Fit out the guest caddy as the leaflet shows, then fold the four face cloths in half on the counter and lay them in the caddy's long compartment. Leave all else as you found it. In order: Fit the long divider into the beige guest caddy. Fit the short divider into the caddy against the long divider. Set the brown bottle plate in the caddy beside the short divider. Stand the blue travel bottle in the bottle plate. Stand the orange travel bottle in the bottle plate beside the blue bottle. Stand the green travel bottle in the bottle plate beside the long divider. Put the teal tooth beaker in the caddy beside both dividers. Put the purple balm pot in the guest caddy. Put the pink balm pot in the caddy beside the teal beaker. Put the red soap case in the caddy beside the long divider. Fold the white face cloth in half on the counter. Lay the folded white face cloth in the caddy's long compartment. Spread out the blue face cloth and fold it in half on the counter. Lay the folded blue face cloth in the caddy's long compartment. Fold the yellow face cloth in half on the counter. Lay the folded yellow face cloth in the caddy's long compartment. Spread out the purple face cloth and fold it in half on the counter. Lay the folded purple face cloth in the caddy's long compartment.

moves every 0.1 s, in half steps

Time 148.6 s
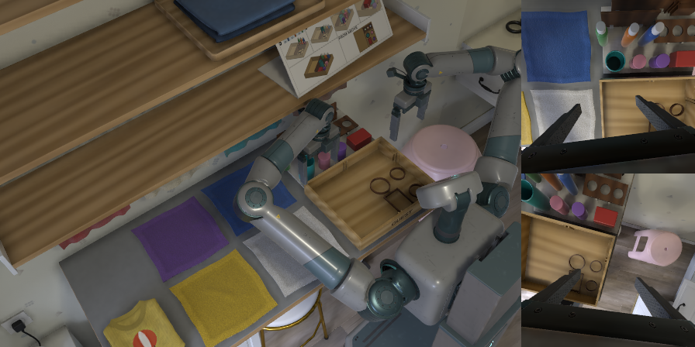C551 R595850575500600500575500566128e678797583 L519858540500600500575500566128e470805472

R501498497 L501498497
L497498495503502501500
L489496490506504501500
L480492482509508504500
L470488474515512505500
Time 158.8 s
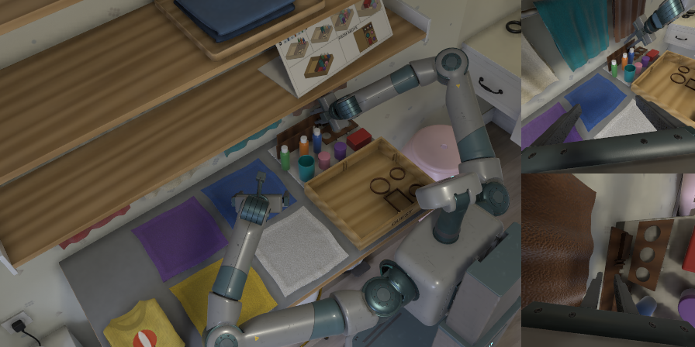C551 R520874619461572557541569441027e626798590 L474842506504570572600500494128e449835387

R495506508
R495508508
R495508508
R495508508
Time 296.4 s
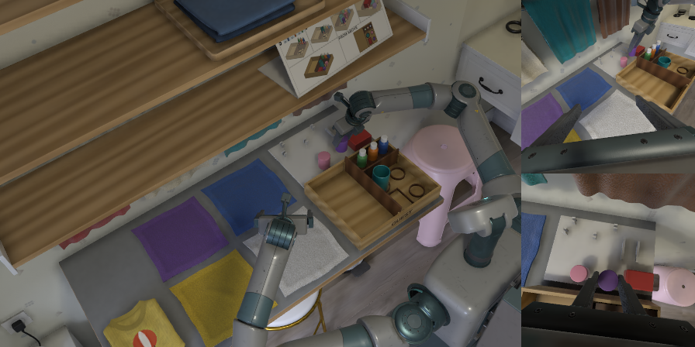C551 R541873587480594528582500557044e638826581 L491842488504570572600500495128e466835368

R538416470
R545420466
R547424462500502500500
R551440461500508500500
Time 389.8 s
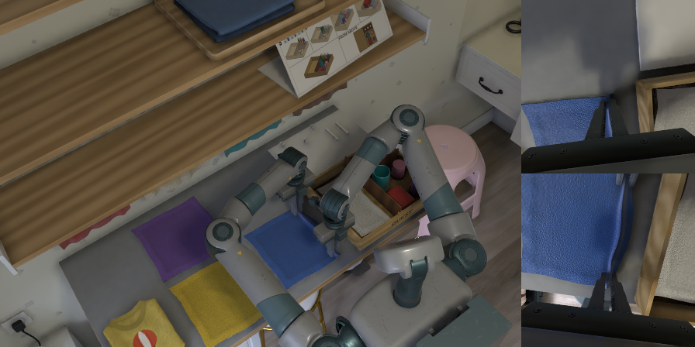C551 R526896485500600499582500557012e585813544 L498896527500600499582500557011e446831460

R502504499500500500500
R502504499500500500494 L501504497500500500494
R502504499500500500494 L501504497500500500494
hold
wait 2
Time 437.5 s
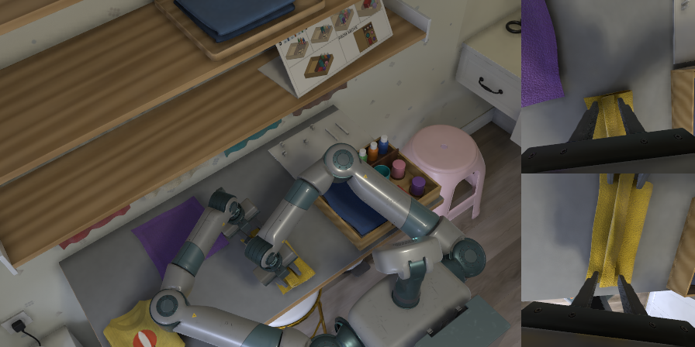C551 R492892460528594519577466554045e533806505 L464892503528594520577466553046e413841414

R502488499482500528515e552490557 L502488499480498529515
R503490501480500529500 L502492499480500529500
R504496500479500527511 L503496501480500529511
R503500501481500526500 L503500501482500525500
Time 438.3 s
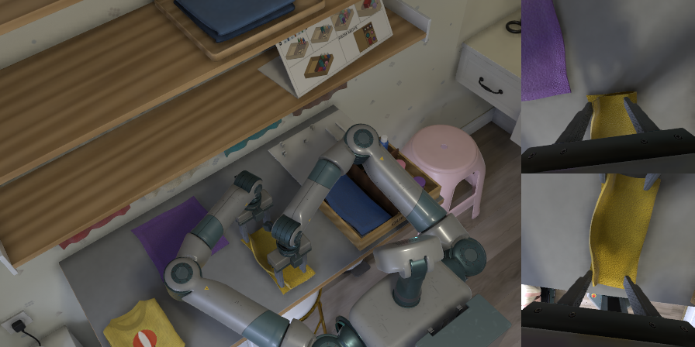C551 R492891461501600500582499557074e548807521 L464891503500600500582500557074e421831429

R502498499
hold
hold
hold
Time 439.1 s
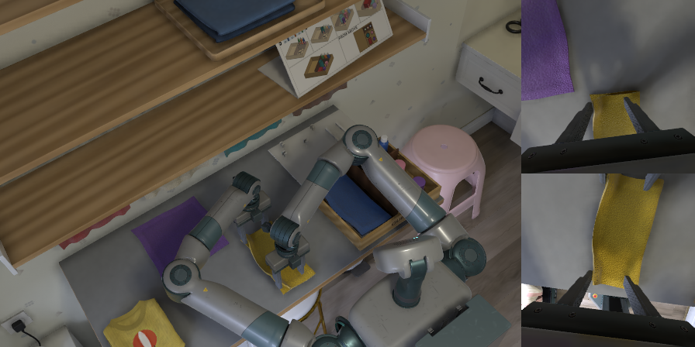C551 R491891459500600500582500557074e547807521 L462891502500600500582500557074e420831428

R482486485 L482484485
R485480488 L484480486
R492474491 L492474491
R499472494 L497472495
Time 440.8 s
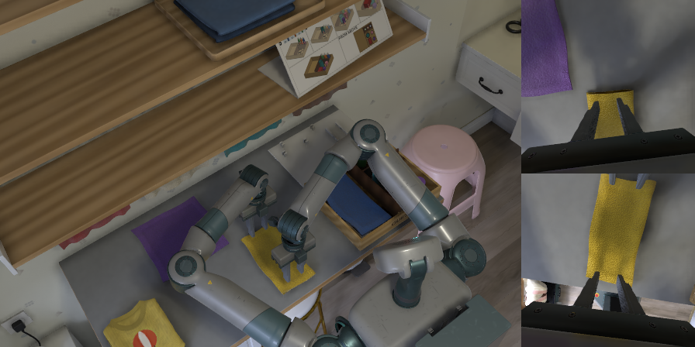C551 R494887461496600497582505557032e552805524 L466888503495600497582506557032e424828433

R538510519496500505500 L538508519496500505500
R538510519496500505500 L538510519496500505500
R535512519498500504500 L536512520
R535514519 L534514521e526500535
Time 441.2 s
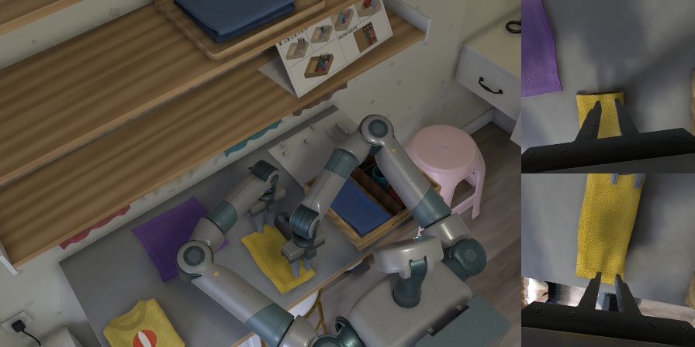C551 R500890465493600495582508557032e559807530 L472890507493600494582509557032e429827440

R530516519 L533516520
R528516515 L528514515
R522512512 L522512512
R518508510e515500509 L515508509
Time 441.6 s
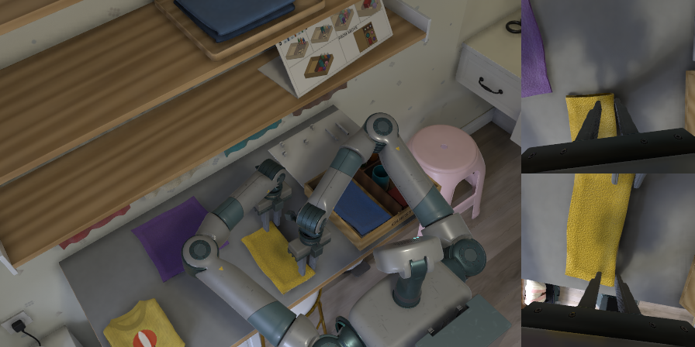C551 R505892468493600495582509557032e563809533 L476892510493600494582509557032e432828444

R510504505e509500506 L510504505
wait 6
R501498497
hold
L501498497
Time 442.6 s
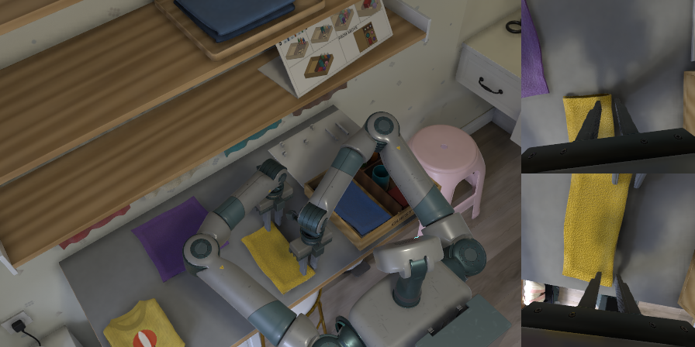C551 R505893468493600495582508557032e564808534 L477893511493600494582509557032e433828446

hold
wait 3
R502500499 L502500499
R503502501 L502502499
R503504501 L502504499
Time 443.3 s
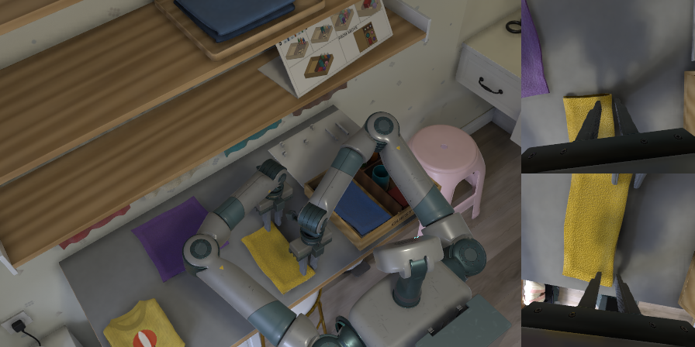C551 R505893468493600495582508557032e564809534 L477893510493600494582509557032e432828445

R503506501 L502504499
L502504499
R502504499 L501504497
R502504499 L501504497
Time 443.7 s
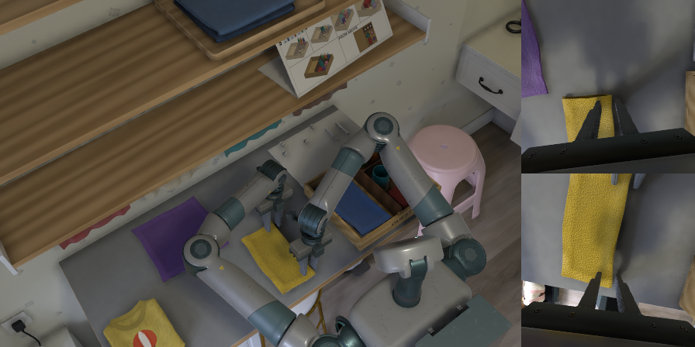C551 R505894468493600495582508557032e564809534 L477894510493600494582509557032e432829445

R502506499 L501504497
R502506499 L502504499
L502504499
R502504499 L502506499
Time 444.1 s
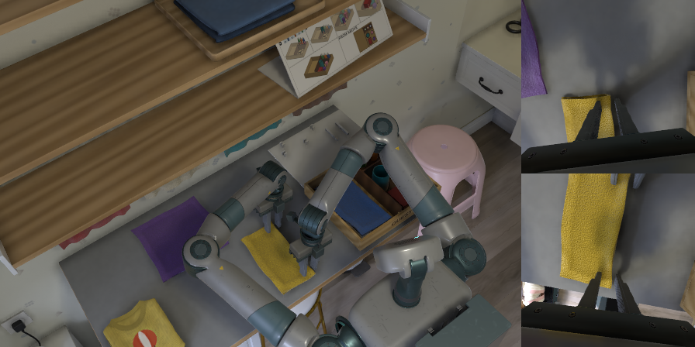C551 R505895468493600495582508557032e564810534 L477895510493600494582509557032e432829445

R502504499500500500492 L502504499501500502492
hold
R504502500500500500489 L503500501500500500488
R506502501 L506502501
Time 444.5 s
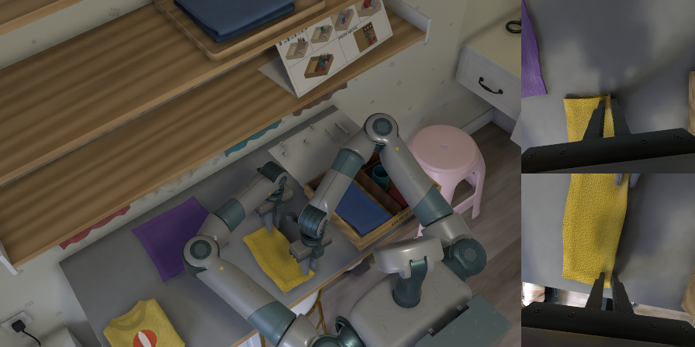C551 R505896468493600495582509557017e563810534 L477895510492600495581509557016e432829446

R507502503500500500492 L507502503500500500492
R508502502 L508502502
R508502502500500500495 L507502503
R507504503502500499495 L507504503
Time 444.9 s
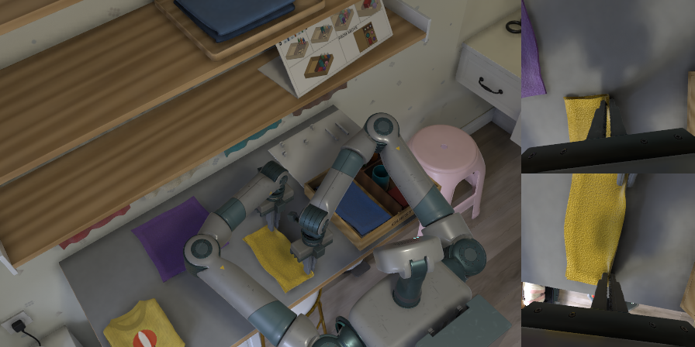C551 R506895468493600495582509557005e564811535 L477896511492600494581510557008e433829446

R507504503 L507504503
hold
hold
R507498503 L507496503501500497500
R508490502 L508488502
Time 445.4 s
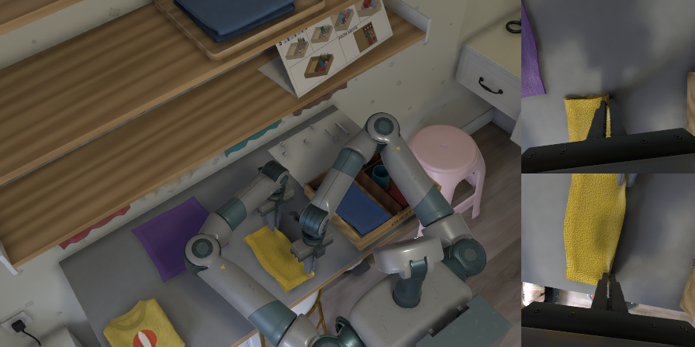C551 R506895469493600495582509557005e565811535 L478895511492599494581510557008e433829447

R509478504 L509476504
R510466505 L510466505501502497500
R514456508 L514456508
R518452510 L518452510503502498495
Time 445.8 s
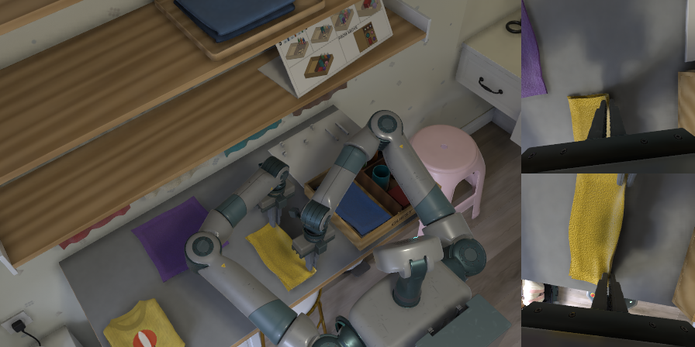C551 R508891470493600496582508557005e567808535 L479891512493600494582509557007e434827447

R526454515 L523452514502500499500
R530456519 L528454518
R531458521 L532458522500500500500
R534460524e551486514 L534458524
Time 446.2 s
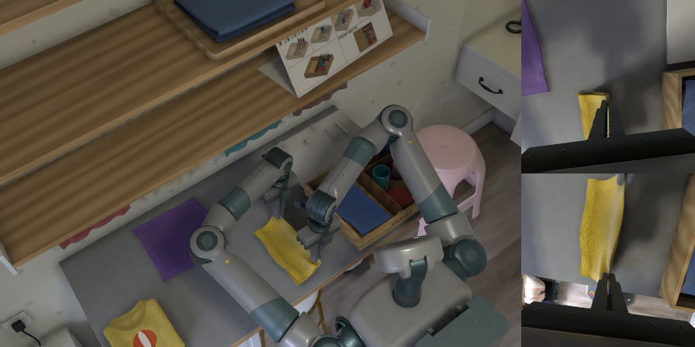C551 R512883473493600496582508557005e574805537 L483883515494600495582508557005e438823450

R534460524e552486513 L534460524
R534460524e552488513 L532458522
R535462523e552490513 L535460523
R536464525e552494513 L535462523
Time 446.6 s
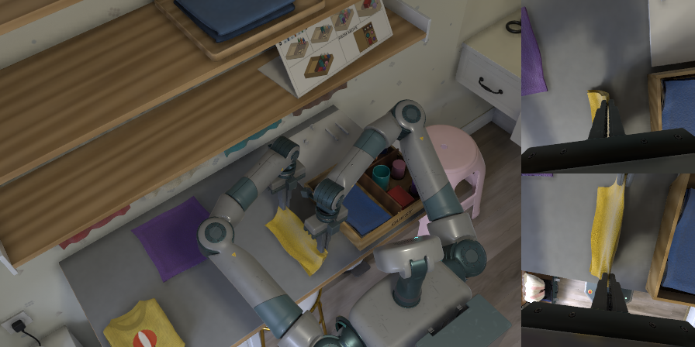C551 R518877478493600496582508557005e583802539 L489876519494600495582508557005e444819454

R536468525e552496513 L536468525
R537472526e553500514 L537472526
R540480527e554504516 L541480529
R544486529e557508517 L544486529
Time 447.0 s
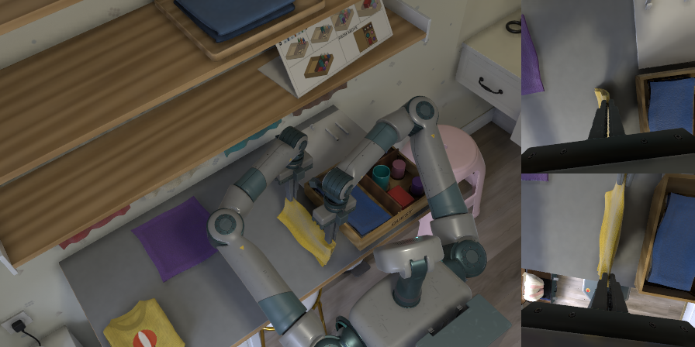C551 R524872482493600496582508557005e593801541 L495872524494600495582508557005e451816459

R545490531499500498500e560512517 L547490530
R547492530 L547492530
R547492530 L547492530
R545492531 L545492531
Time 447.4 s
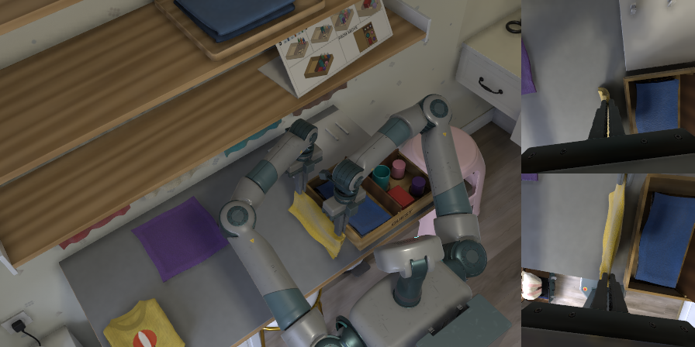C551 R532871488493600495582509557005e603803543 L503870530494600495582508557005e459815464

R545492531 L545492531
R545494531 L545492531
R544494529e561516507 L546494528
R546496528502500499500e561514505 L546496528502500499500
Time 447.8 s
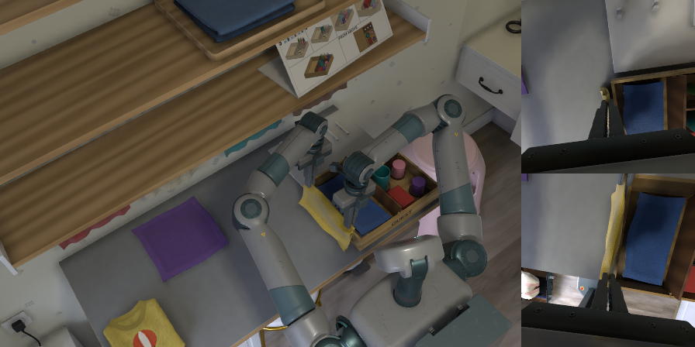C551 R539870493493600495582509557005e614806545 L510869535494600495582508557005e468815469

R546498528e559516504 L546500528
R547502530502500496500e557518505 L546502528503500498500
R547504530 L547504530
R547506530502500496500 L547504530503500498500
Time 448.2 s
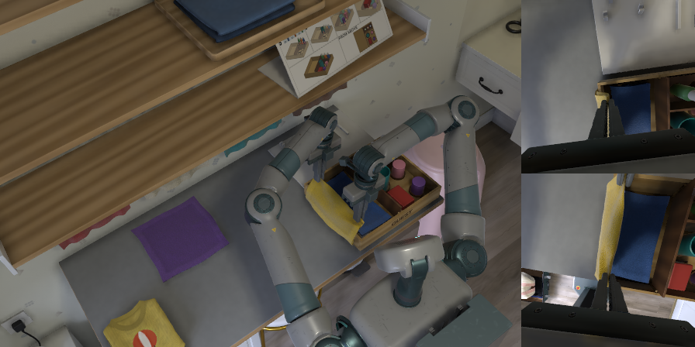C551 R548870500494600495582507557005e624808545 L519870541495600496582507557005e477816474

R546504528 L547504530502500496500
R546506528502500496500 L546506528
R544510529504500495500 L546510528504500495500
R543514528504500495500 L543514528
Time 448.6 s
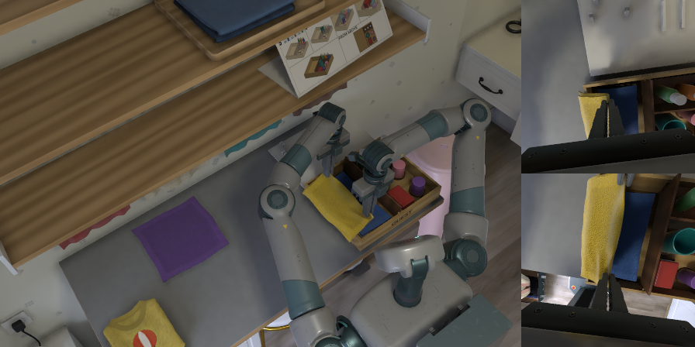C551 R556871505496600497582506557005e633812545 L527871547497600497582505557005e486817477

R543520528506500494500e546520498 L540520527506500494500
R539524525506500494500 L541524524506500494500
R538530524506500494500 L538528524506500494500
R534534521503500493500 L537532522504500495500
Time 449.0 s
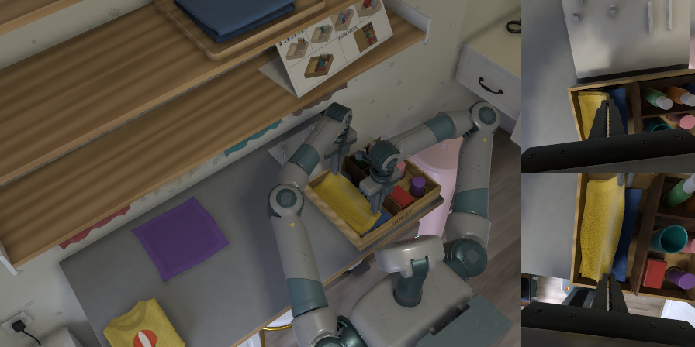C551 R563876510499600499582501557005e640816545 L534875552500600499582501557005e492821480

R531538521502500496500 L531538521
R528542518 L529542517
R524542513 L523540511
R520536509 L520536509
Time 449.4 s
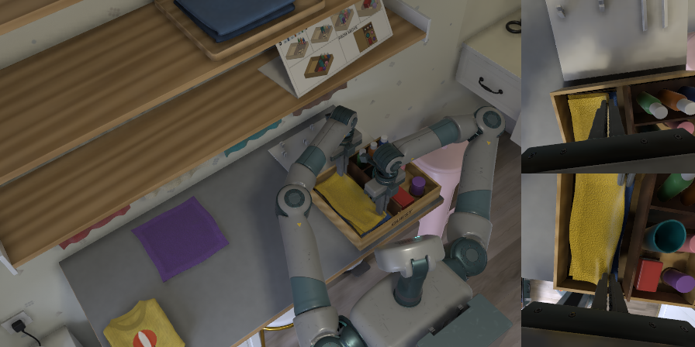C551 R567882513500600500582500557005e645822545 L539881555501600500582500557005e497825482

R513528506 L513528506
R509520504 L509520504
R506512501 L506510501502500499500
hold
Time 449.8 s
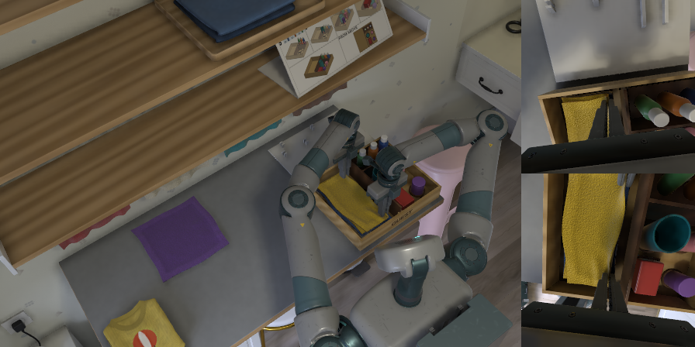C551 R570887515500600500582500557005e648825545 L542887557501600500582499557005e499828483

L501500497
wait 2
R499498498
hold
R498498497
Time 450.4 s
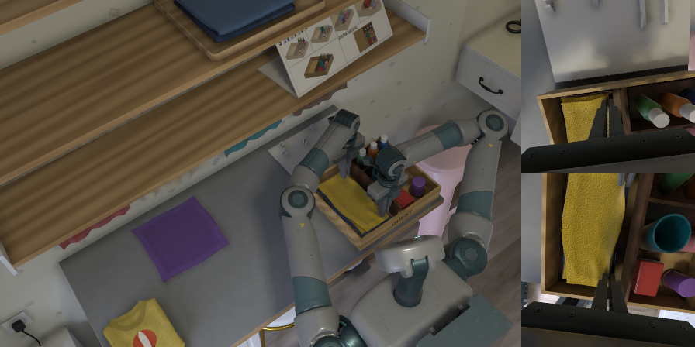C551 R570887515500600500582500557005e648825545 L542887557501600500582499557005e499828483

R498498497 L498498497
hold
hold
hold
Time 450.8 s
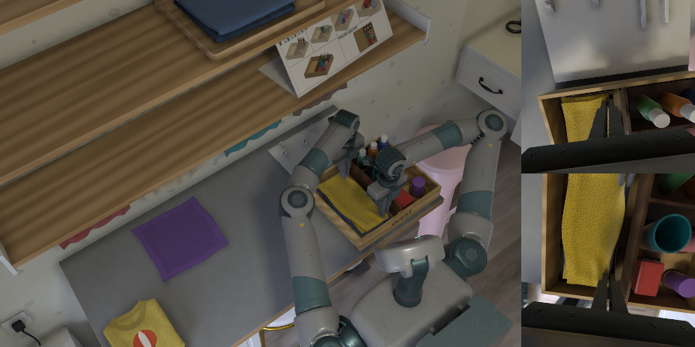C551 R570887515500600500582500557005e648825545 L542887557501600500582499557005e499828483

R499498498500500500517 L500498496500500500518
hold
L500496496
hold
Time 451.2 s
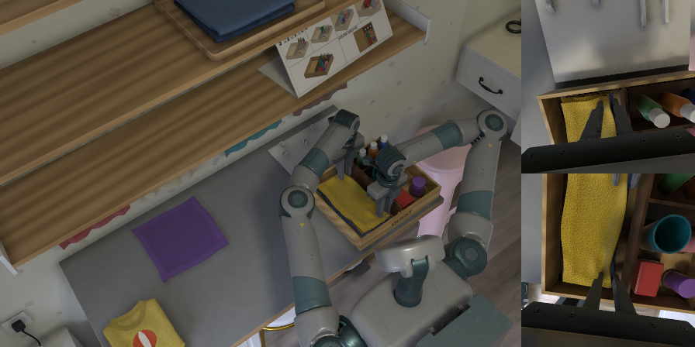C551 R570887515500600500582500557022e648825545 L542887557501600500582499557023e499828483

hold
hold
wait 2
R500490496 L498490497
R499482494e500486496 L495480496
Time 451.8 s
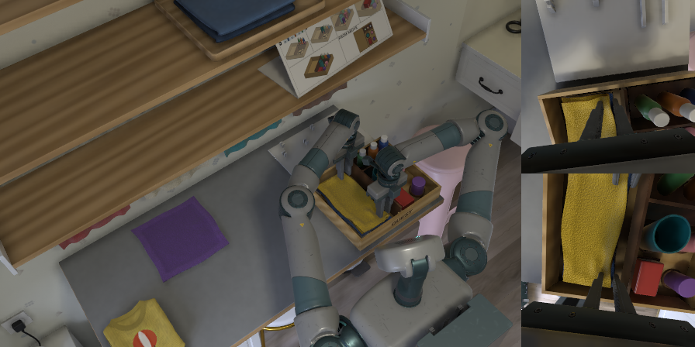C551 R570887515500600500582500557022e648825545 L542886557501600500582499557023e499828483

R496470493 L489466490
R491464489 L481456484501500502500
R486458485 L467450473
R477456479 L457450465501500502504
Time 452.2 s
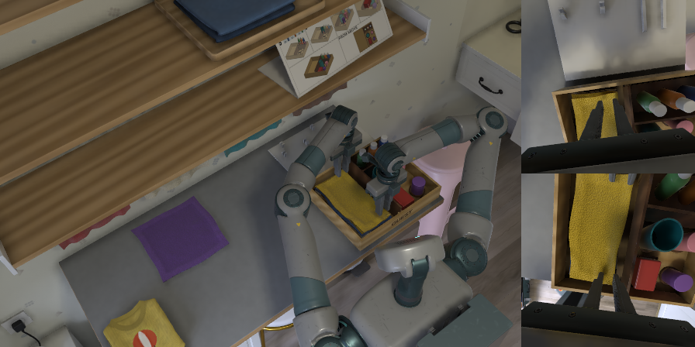C551 R568881514500600500582500557022e646821545 L538879554500600501582500557025e496824481

R472458473 L446458458500500500500
R467462469500500500503 L441468454500500500507
R464470464 L435480451
R459476464500500500505e447466502 L432488450497500499507
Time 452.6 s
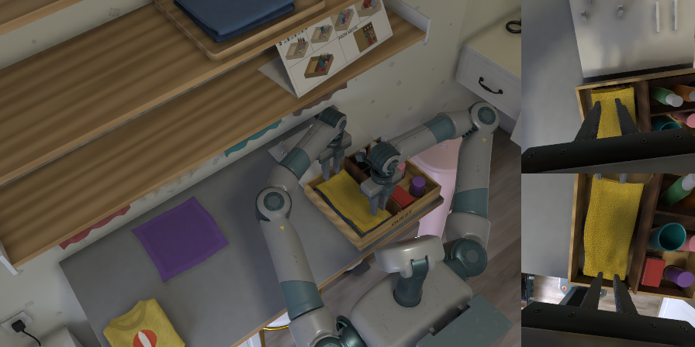C551 R563875509500600500582500557028e639815545 L528874547500600501582499557041e482820477

R455482462 L431492449e421492467
R454488460500500500504 L431494449497500499506
R454494460 L431494449500500500500
R454496460501500502503 L432494450500500500508
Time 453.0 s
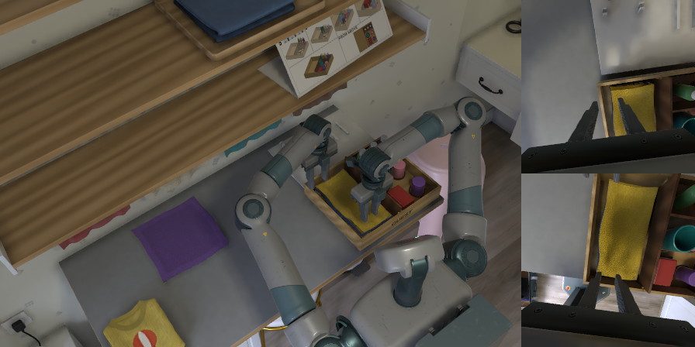C551 R555873502500600500582499557035e628809545 L516874539500600501582499557055e468818471

R453496461 L432496450
R453494461500500500504 L431500453500500500510
R452494459e434480496 L430504454
R452496459500500500503e435480493 L430508454498500501509
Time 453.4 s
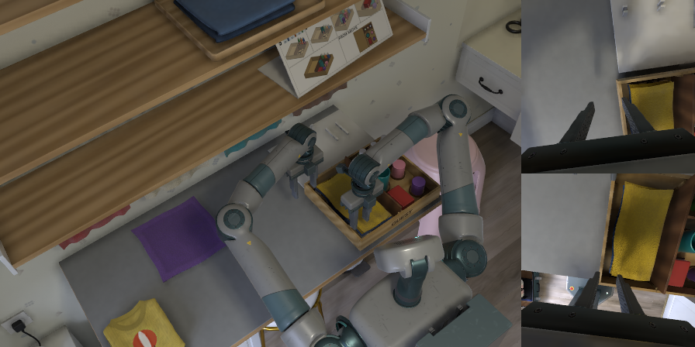C551 R547873496500600500582499557042e616806545 L504874531500600501582499557074e455818463

R454496460e435480490 L430510454
R454496460500500500503e439482493 L430510454498500501509
R456494463 L428510455
R461496467 L428512455500500500509
